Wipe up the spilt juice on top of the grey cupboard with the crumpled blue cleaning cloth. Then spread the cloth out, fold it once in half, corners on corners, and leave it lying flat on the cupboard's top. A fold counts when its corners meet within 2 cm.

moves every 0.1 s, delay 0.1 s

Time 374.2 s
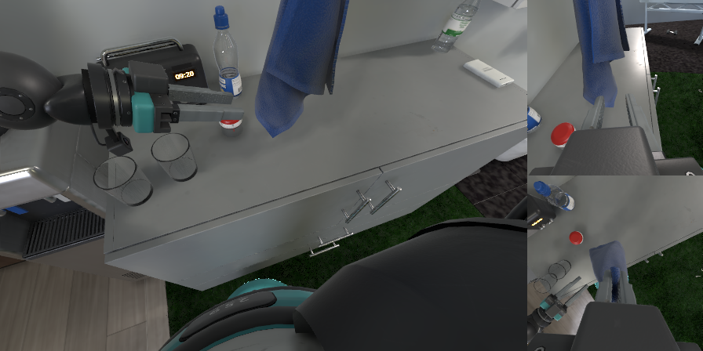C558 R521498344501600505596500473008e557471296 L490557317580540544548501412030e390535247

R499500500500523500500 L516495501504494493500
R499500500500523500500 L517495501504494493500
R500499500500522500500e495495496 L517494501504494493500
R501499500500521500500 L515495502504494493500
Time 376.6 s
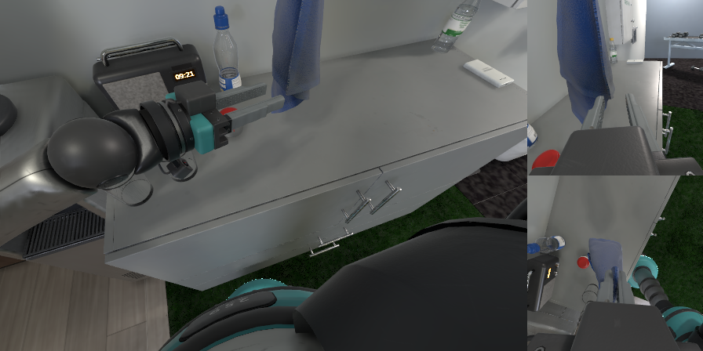C558 R520498344504600503559500420005e553469295 L504552318576517562563500422030e400559249

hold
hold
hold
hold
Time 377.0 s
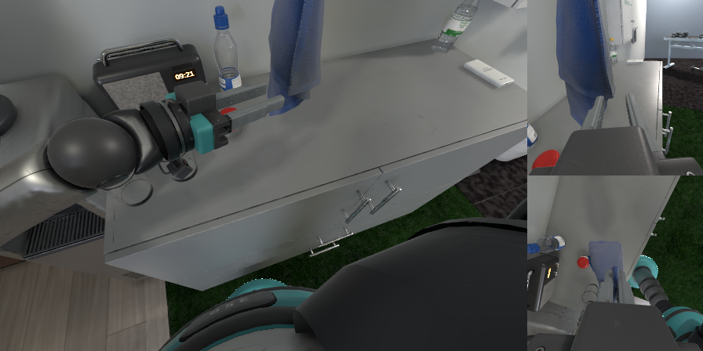C558 R520498344504600503559500420005e553469295 L504552318576517562563500422030e400559249

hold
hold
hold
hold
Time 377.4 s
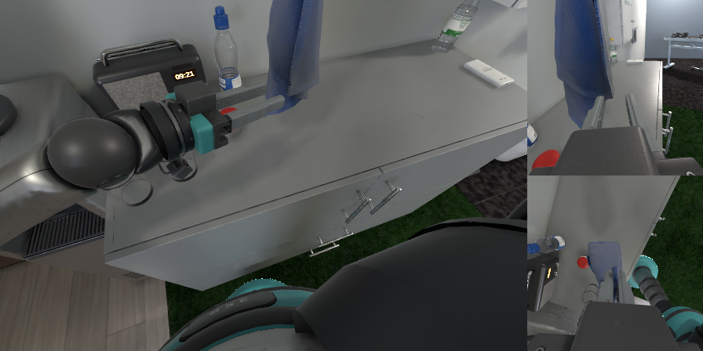C558 R520498344504600503559500420005e553469295 L504552318576517562563500422030e400559249

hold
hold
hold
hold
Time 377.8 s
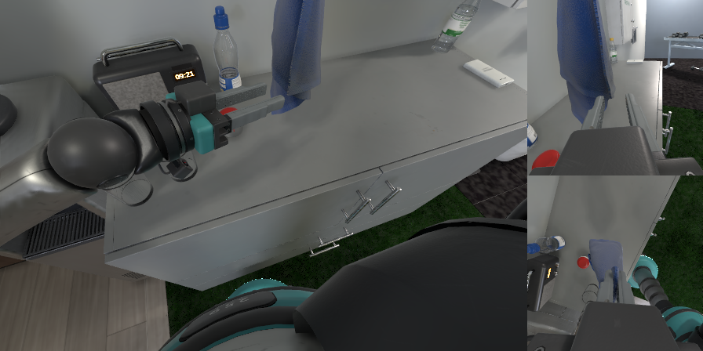C558 R520498344504600503559500420005e553469295 L504552318576517562563500422030e400559249

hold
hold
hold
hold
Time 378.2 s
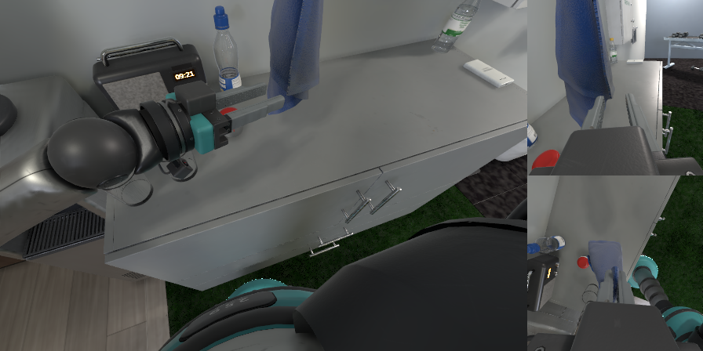C558 R520498344504600503559500420005e553469295 L504552318576517562563500422030e400559249

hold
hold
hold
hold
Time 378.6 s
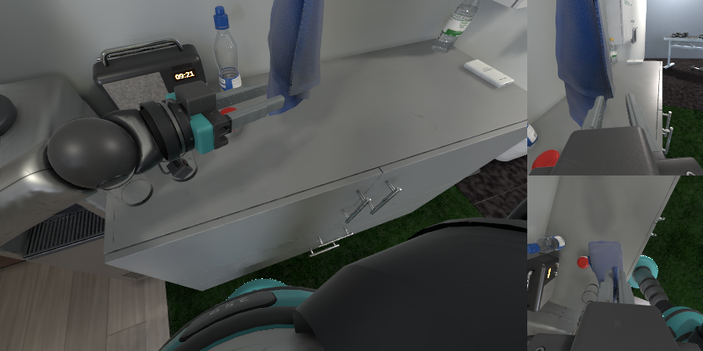C558 R520498344504600503559500420005e553469295 L504552318576517562563500422030e400559249

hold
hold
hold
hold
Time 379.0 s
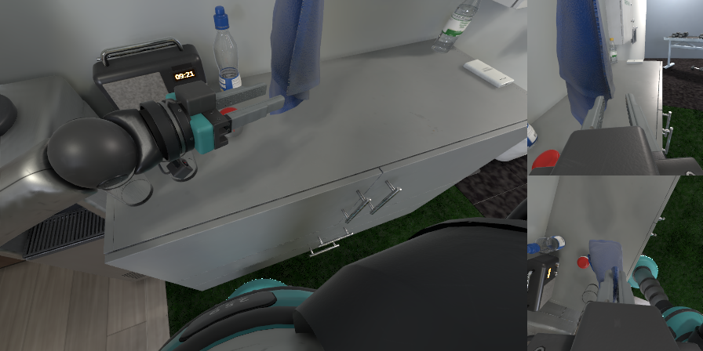C558 R520498344504600503559500420005e553469295 L504552318576517562563500422030e400559249

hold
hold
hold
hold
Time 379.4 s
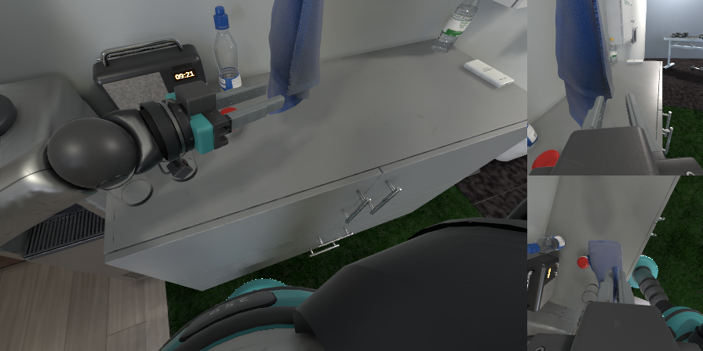C558 R520498344504600503559500420005e553469295 L504552318576517562563500422030e400559249

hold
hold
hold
L506502507500505501500
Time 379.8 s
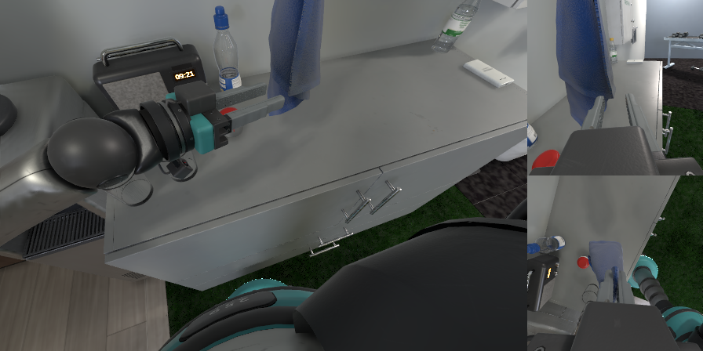C558 R520498344504600503559500420005e553469295 L504552318576517562563500422030e400559249

L512503514500509501500
L515502516500507500500
R500500500500501500500 L515503513500504500500
L515503511500502500500
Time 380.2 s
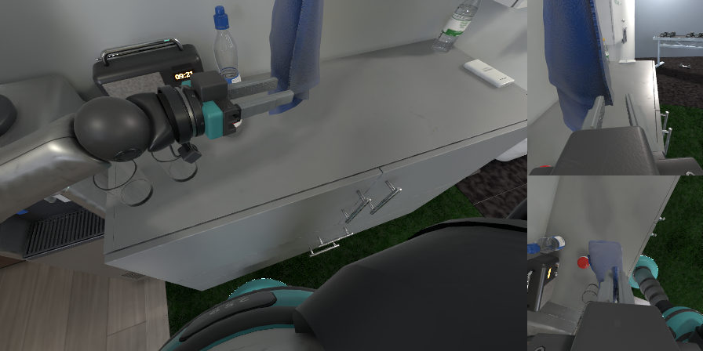C558 R520498344504600503559500420005e553469295 L509553323582518555556500417030e401554256

L514503511500501500500
L515503509
L514503507
L508502504
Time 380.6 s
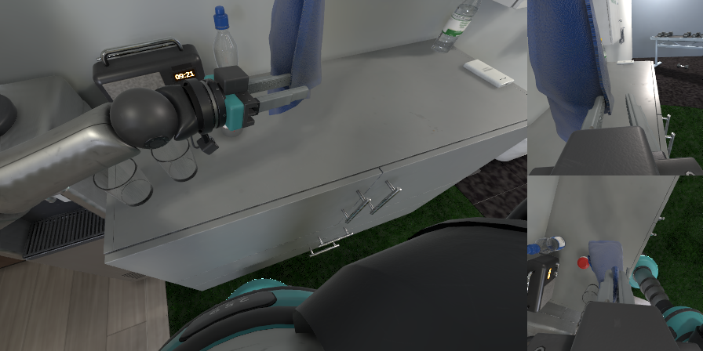C558 R520498344504600503559500419005e553469295 L515555327583518553554500416030e407555262

hold
L500500500
L500500500500500500470
hold
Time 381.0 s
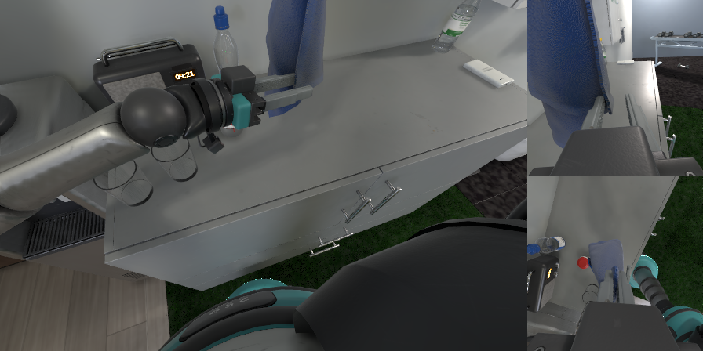C558 R520498344504600503559500419005e553469295 L517555328583518554554500416030e409556264

L500500500
hold
hold
hold
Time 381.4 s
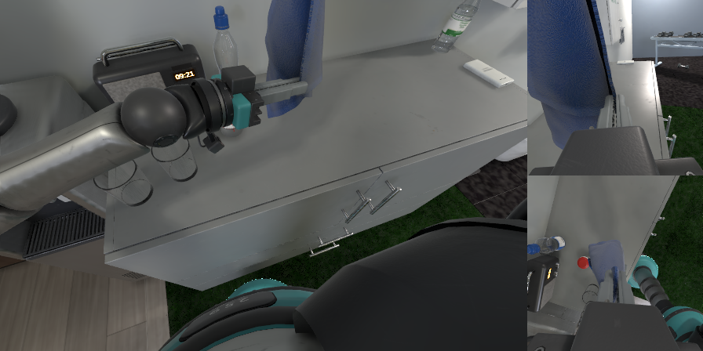C558 R520498344504600503559500419005e553469295 L517555328583518554554500416002e409556264

hold
hold
hold
hold
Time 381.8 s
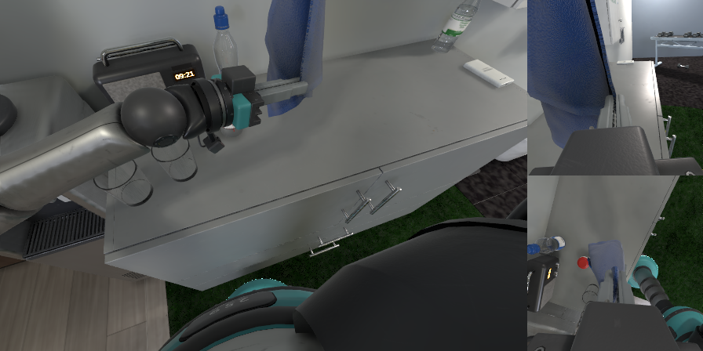C558 R520498344504600503559500419005e553469295 L517555328583518553554500416002e409556264

hold
hold
hold
hold
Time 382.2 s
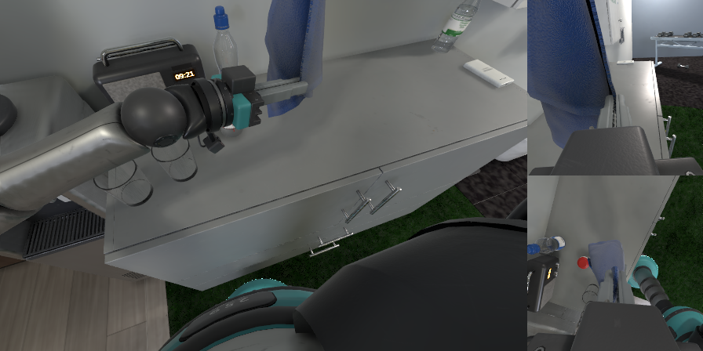C558 R520498344504600503559500419005e553469295 L517555328583518553554500416002e409556264

hold
R510500502502501501500 L503498497499500502500
R521500505504502502500 L506495493497499504500
R530501508505504503500 L510492491496498506500
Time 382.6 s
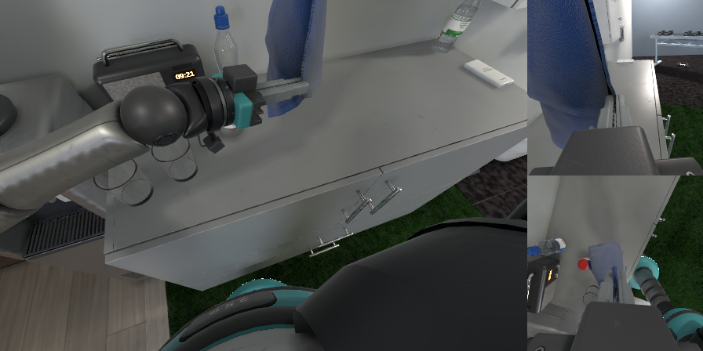C558 R523498344504600505558502419005e555469294 L518555327582520553554500416002e409555264

R535502510505505503500e527504492 L512491490495498508500
R538503510504505502500 L512490490494498508500
R540504509503505502500 L513490489494498508500
R542507509503505501500 L514488489493498509500
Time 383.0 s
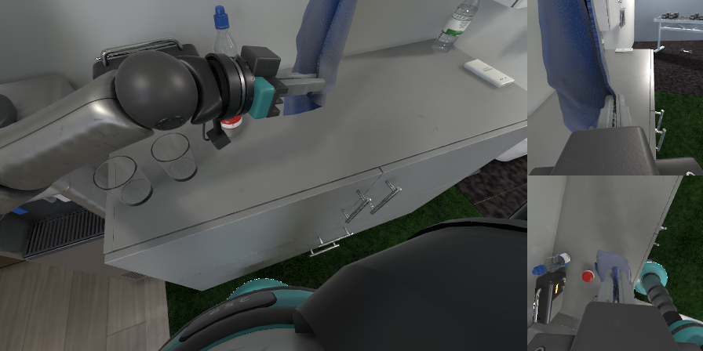C558 R538499348500599511553509415005e566471292 L522550323578533554557500418002e413552271

R544510510503506500500 L515487489493498510500
R544512509502506500500 L516486490493498510500
R543514508502506500500 L517486491493498510500
R542517507501507500500e524522501 L518486491493498510500
